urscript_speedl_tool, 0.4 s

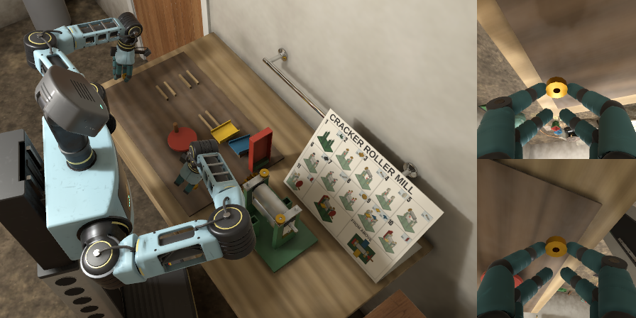R -158 1219 766, -28 94 19, -56 0 -83, 22, tips 19 -19 131, 19 19 131, -19 13 129, -19 -13 129. L -439 1233 1233, -33 94 -10, 29 0 -96, 22, tips 18 19 131, 19 -19 131, -19 -12 128, -19 12 128. Base. Camera 2119, 0 82 57, 100 1 0

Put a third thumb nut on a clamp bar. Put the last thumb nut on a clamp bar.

speedl(in_tool([0.165, 0.030, -0.237, 0.19, 0.06, 0.56]), a=5) # right
rq_move(242) # right
set_thumb([0.000, 0.010, -0.005]) # right
set_index([0.000, -0.017, -0.007]) # right
set_middle([0.000, -0.016, -0.005]) # right
set_ring([0.000, 0.015, -0.005]) # right
speedl(in_tool([-0.003, -0.001, -0.009, 0.00, 0.00, 0.00]), a=5) # left
rq_move(241) # left
set_thumb([0.000, -0.012, -0.005]) # left
set_index([0.000, 0.014, -0.005]) # left
set_middle([0.000, 0.014, -0.005]) # left
set_ring([0.000, -0.014, -0.005]) # left
set_base([0.000, 0.000, 0.000])
